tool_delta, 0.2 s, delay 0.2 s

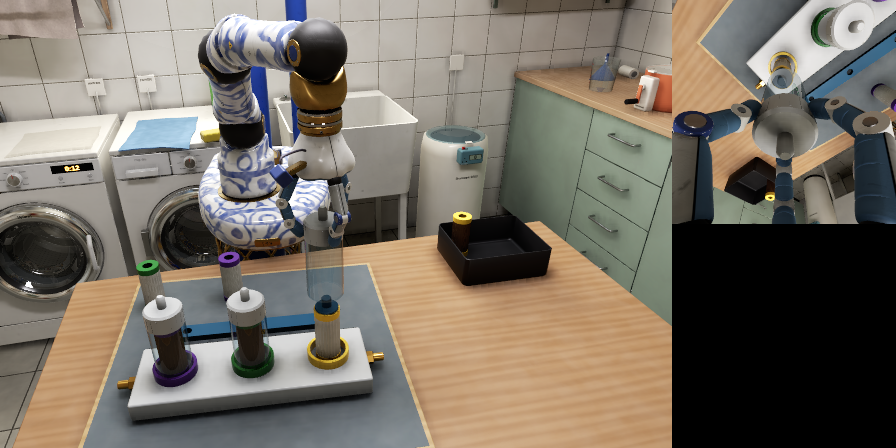R -26 358 660, 0 100 0, -47 0 89, 51, tips 0 -32 146, 29 17 146, -30 17 146. Base. Camera 1507, -1 47 88, 100 2 0

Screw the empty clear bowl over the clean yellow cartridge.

R501498511501501500485t500520493i475485489m525485489 B500500500
